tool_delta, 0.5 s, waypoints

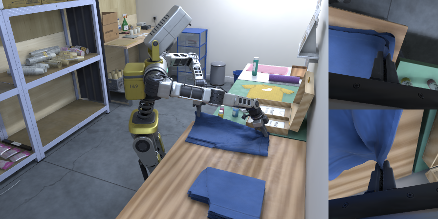R 559 831 1363, 47 88 -6, 43 -17 89, 3. L 200 811 1594, 0 100 0, 43 0 90, 3. Base. Camera 893, -1 44 90, 100 3 0

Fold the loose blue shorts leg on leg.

R502501502500500500497 L500503504500500500497 B500500500
